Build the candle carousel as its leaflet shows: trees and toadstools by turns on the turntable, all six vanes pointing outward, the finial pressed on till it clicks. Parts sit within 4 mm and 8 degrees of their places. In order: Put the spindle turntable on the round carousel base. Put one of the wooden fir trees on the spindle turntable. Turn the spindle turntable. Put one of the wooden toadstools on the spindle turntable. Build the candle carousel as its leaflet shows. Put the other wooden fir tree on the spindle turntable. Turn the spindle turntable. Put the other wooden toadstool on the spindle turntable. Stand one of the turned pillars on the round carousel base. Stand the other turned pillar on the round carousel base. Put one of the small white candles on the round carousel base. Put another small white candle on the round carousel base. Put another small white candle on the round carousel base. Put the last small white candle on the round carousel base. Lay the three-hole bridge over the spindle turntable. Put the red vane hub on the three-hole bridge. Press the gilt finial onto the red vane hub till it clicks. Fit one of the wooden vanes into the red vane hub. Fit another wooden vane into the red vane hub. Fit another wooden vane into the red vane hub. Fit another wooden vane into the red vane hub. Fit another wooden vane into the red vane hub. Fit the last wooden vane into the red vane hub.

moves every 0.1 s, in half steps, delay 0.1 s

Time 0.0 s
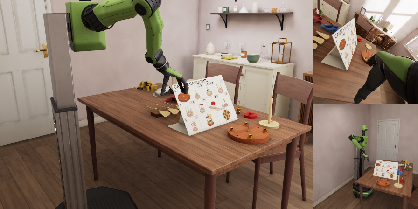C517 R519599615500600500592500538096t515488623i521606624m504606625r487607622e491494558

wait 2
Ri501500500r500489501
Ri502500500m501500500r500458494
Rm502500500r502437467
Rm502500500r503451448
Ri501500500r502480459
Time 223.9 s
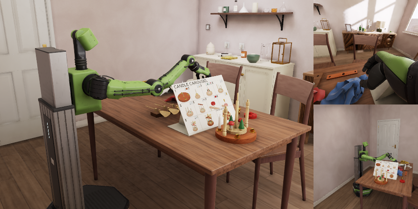C517 R576619743506586551600492503026t516526624i524567625m507567625r490541565e494616679

R485576512
R488558504501500504500
R492544499
R496524499498500502500
hold
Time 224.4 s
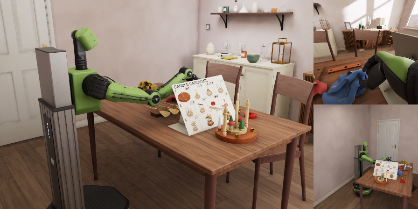C517 R573635745505585553600493501026t516526624i524567625m507567625r490541565e491625679

hold
B501500501
B507500507
B519500518
B534501531
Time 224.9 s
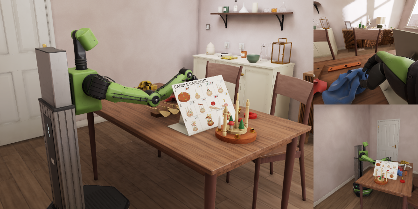C517 R573635748504585553600494503026t516526624i524567625m507567625r490541565e493626682

R503508508 B546502544
R501506508 B555503552
B560503555
R500498500500500500500 B562503556
B561503555
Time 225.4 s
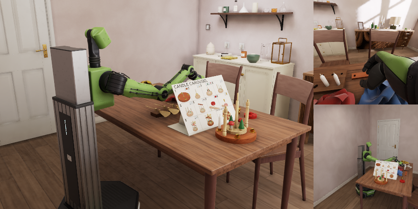C517 R575636797494585553598494520026t516526624i524567625m507567625r490541565e508626721

B556503551
R498498500 B547502543
B535502531
B521501519
R499496494
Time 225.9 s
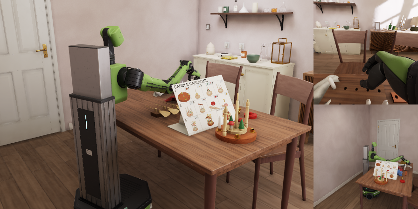C517 R570636840486585551594494535026t516526624i524567625m507567625r490541565e515625749

hold
R499496494
hold
hold
hold
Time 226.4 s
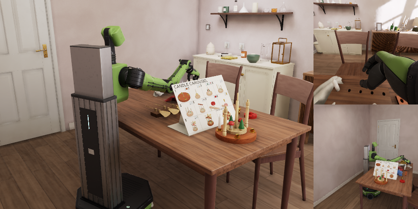C517 R570636842486585551593494535026t516526624i524567625m507567625r490541565e516626751

hold
R491504509504500501500
R483510520508502503500
R474518530513502506500
R471522536517502506500
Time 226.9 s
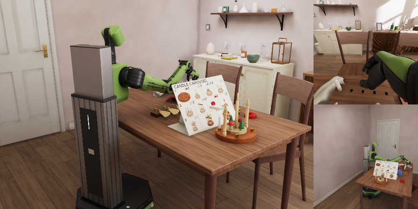C517 R568637844485583554594494535026t516526624i524567625m507567625r490541565e514627752

R467526541519502506500
R469528538521502507500
R471522536519502506500
R476516529517502504500
R481508523512502502500
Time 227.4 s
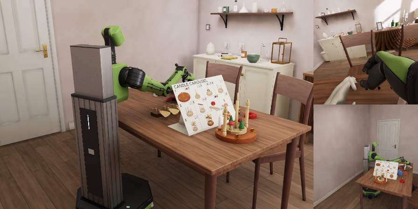C517 R560643854482572567595494532026t516526624i524567625m507567625r490541565e509632753

R484506516510500503500
R491502509
hold
hold
hold
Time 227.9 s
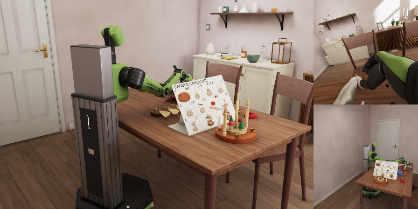C517 R557644858481567572595493531026t516526624i524567625m507567625r490541565e506633754

hold
R499506508
R498514514
R495520521500498500500
R493524525
R491524523502498500500
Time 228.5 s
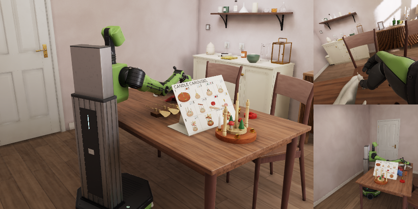C517 R556648862480567572594493532026t516526624i524567625m507567625r490541565e506629756

R492520519502498500500
R496514513
R497508506
R498504502
hold
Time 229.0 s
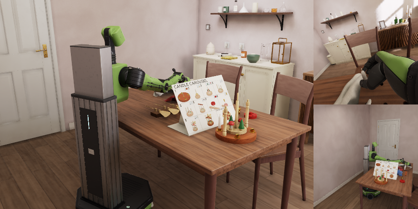C517 R554651866479566572594493533026t516526624i524567625m507567625r490541565e506626757

hold
Rt499504500i500496500m500496500
Ri500495500m500495500
Rt500504500i500495500m500495500
Rt500504500i500495500m500495500
Rt500504500i500495500m500495500
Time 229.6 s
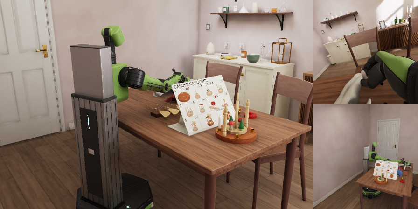C517 R554652866479566572594493533017t515530624i524563625m507563625r490541565e506626757

Rt500504500i500495500m500495500
Rt500504500i500494500m500495500
Rt500501500i500498500m500499500
Rt501506498i499498498m499498498
Rt501511497i499496498m499497498r500500497
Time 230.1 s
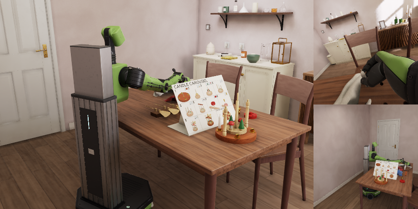C517 R554651865479566572594493533009t515532625i524557626m507557626r490541565e506626757

Rt501512496i499495498m500495498
Ri499494498r500500497
Rt501511497i499493498m500494498r500500497
hold
Rr500500497
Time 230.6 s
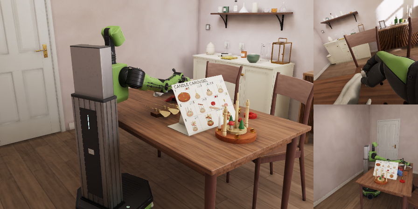C517 R554652865479566572594493533007t515534624i524557626m507557625r490541561e506626757

hold
R500490502r500501497
R500478500
R502462498
R505452493t501512496r500501499
R515446480500504500500
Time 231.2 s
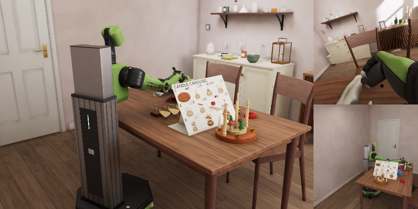C517 R554647865479566572594493533007t515534624i524557626m507556625r490542557e506626757

R525450464500506500500
R530460456500508500500
R531470458500508500500
R526482466500506500500
R517488478500504500500
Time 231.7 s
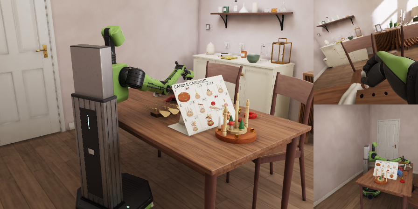C517 R562635856484566573596493527007t515534624i524557626m507556625r490543556e510630753

R509494489
R503498496
hold
R500500500500500500500
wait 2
R503484496498500500500
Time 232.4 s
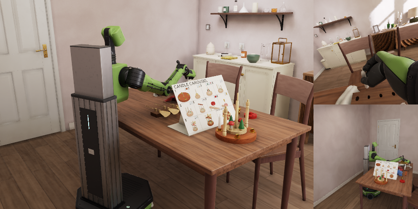C517 R564634853485566573596493526007t515534624i524557626m507556625r490543556e510631753

R508468487496502501500
R515450478496504501500
R519440473496504501500
R522426467494504501500
R523416463494506501500
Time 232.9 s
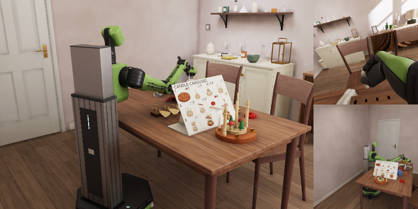C517 R567623849487569571597494523007t515534624i524557626m507556625r490543556e514625753

R525410460496506501500
R527408458496508501500
R526410454496508501500
R524412450496508501500
R523414448496508501500
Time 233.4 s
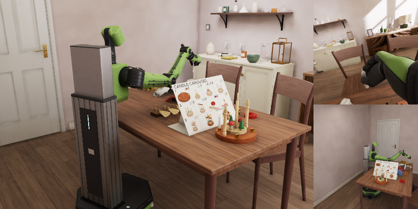C517 R574602839491571570598496518007t515534624i524557626m507556625r490543556e520615752

R519416449496508501500
R516428451498506500500
R512440456498506500500
R509456464
R506468473496502501500
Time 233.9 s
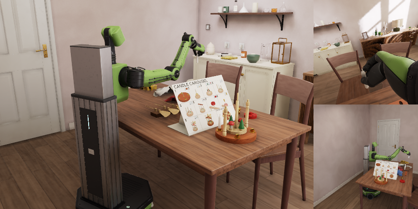C517 R579582825495573568599496511007t515534624i524557626m507556625r490543556e525602750

R502482484
hold
hold
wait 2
Rt502511497i498493498m500496498r500501499
R500494500e502494498
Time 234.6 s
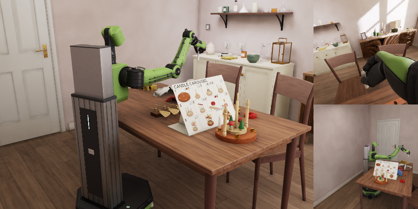C517 R580577822495574567599497510007t515534624i524557626m507556625r490543556e526599749

R500482500e502482498
R500466500e502468498
R500454500e500456500
R500452500e500454500
R500454500e500456500
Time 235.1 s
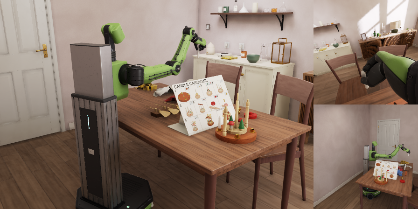C517 R580571822495574567599497511007t515534624i524557626m507556625r490544555e526593749

R500458500e500460500
R500458500e500460500
R498458500e500460500
R498454500e500456500
R500456500e500458500
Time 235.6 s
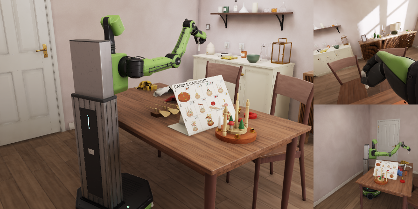C517 R580559822495574567599497511007t515534624i524557626m507556625r490544555e526581749

R500458500e500460500
R500458500e500460500
R500456500e500458500
R500458500e500460500
R500460500e500462500
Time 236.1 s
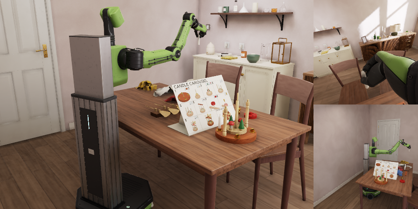C517 R580546822495574567599497511007t515534624i524557626m507556625r490544555e526567749

R500466500e500468500
R500476500e500476498
R500488500e500488498
hold
hold
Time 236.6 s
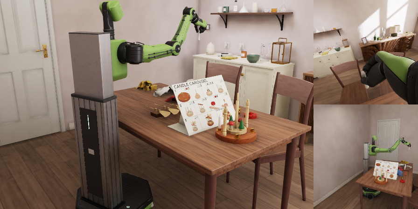C517 R580540822495574567599497511007t515534624i524557626m507556625r490544555e526562749

hold
R498498500 B498500506
B495500518
B492500533
R494498503 B489499548
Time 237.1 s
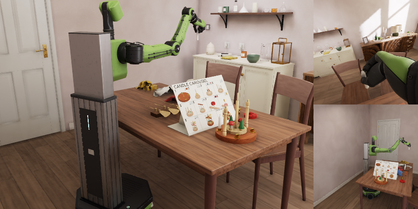C517 R576540825493574567599497513007t515534624i524557626m507556625r490544555e525562750

B485499560
R496500503 B482499569
B481498577
B480498583
R498500502 B479498584
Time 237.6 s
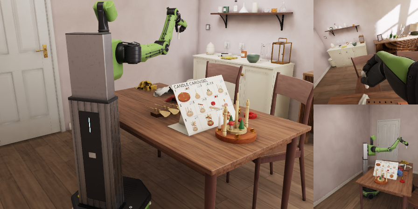C517 R539540848478574564594497535007t515534624i524557626m507556625r490544555e508562763

B479498582
B480498578
B482498570
B485498561
B488499548
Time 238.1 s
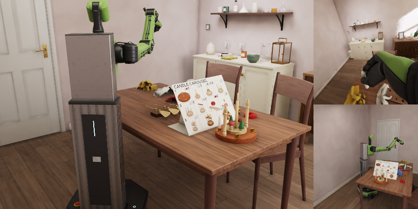C517 R490540864462574556581497558007t515534624i524557626m507556625r490544555e482562774

R502500502 B491499534
R504498499 B494499519
R504498497 B496499504
R504500499 B492499489
B484500477
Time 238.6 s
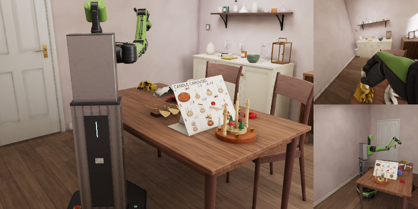C517 R474540866458574553576497565007t515534624i524557626m507556625r490544555e471562776

R503496494 B474500466
B466501456
R499494492i498493497m499497499 B458501446
R499498496 B451502438
B446503431
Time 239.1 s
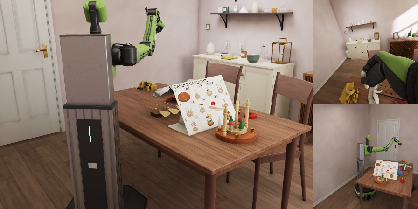C517 R503540838467574558585497552007t515534624i524557626m506556625r490544555e484562753

R501496496 B442503425
R501496496502502500500 B440504422
B439504421
R498500500500500500500 B438504420
B440504424
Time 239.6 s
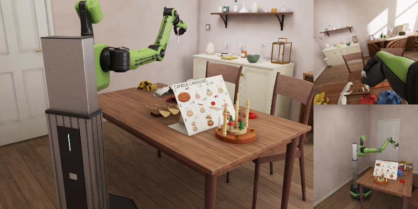C517 R541540776485573566597497526007t515534624i523557626m506556625r490544555e499562701

B443504427
B448503433
B454503441
R499502504 B461502450
B468501461
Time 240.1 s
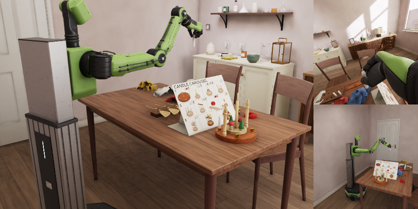C517 R559539709503574568600497499007t515534624i523557626m506556625r490544555e498562643

R499502506 B477501472
B486501482
R503504506
R503504508t501512496
hold
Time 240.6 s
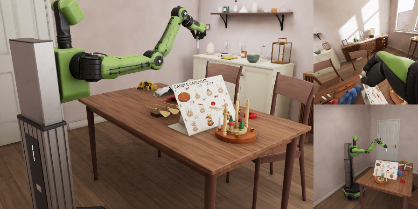C517 R560540695506574567600497494007t515534624i523557626m506556625r490544555e495562633

hold
hold
hold
hold
hold
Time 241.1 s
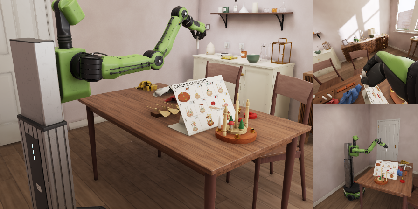C517 R560539695506574567600497494007t515535624i523557626m506557625r490544555e495562633

hold
hold
R503512490500502500500 B500500500
R507526479500506500500
R516540468500508500500
R521548461500510500500
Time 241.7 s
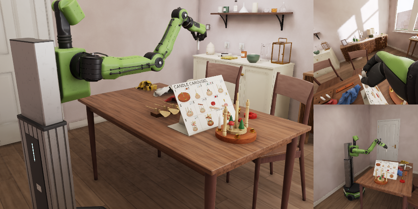C517 R561543692508574567600497491007t515535624i523557626m506557625r490544555e497568631

R528556452500514500500
R533562445500516500500
R536568441498518500500
R538568436498518500500
R540568434500520500500
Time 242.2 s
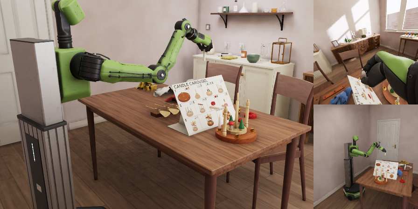C517 R569557680516574566598497480007t514535624i523557626m506557625r490544555e499580623

R539566432500520500500
R539564432498520500500
R539564432498520500500
R537564430500520500500
R537562428500522500500
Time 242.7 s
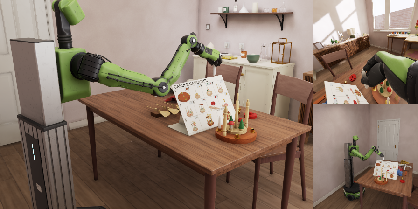C517 R582577661529574561592497461007t514535624i523557626m506557625r490544555e502595607

R537560428500520500500
R537562428498520500500
R535564427498520500500
R535562427500520500500
R533562427500518500500
